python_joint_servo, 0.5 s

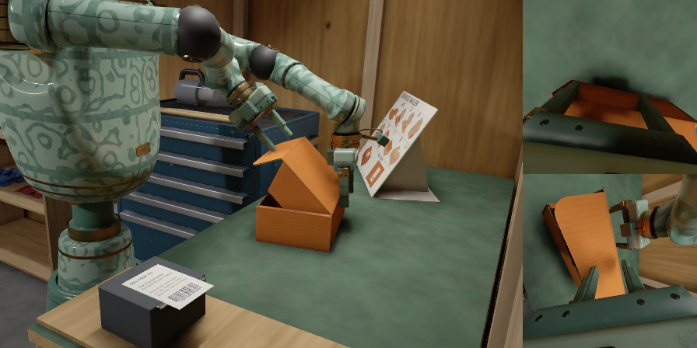R joints 92 -15 -108 93 80 -109 59, 433 133 208, 71 0 -71, 71 1 71, 42. L joints 78 19 -94 54 103 -81 61, 597 175 77, 9 -2 -100, 2 -100 2, 104. Torso joints 401. Base. Camera 701 -908 450, -27 92 -29, 96 29 3
right.servo_j([1.613, -0.255, -1.885, 1.617, 1.399, -1.911, 1.038])
right.gripper.move(0.042)
left.servo_j([1.355, 0.336, -1.640, 0.938, 1.797, -1.408, 1.067])
left.gripper.move(0.104)
torso.move(0.401)
base.move(0.000, 0.000, 0.000)

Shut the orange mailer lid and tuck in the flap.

right.servo_j([1.540, -0.268, -1.941, 1.548, 1.303, -1.843, 1.009])
right.gripper.move(0.054)
left.servo_j([1.354, 0.338, -1.640, 0.939, 1.798, -1.407, 1.068])
